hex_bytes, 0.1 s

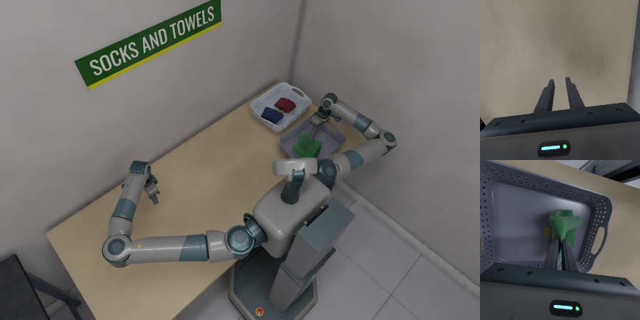R 426 1384 1133, -19 96 -18, -72 -26 -64, 9. L -400 1345 715, 0 100 0, -65 0 76, 28. Base. Camera 1487, 1 82 58, 100 -1 0

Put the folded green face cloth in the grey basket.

7FF749854800800800F56800800800800800800C70800800800
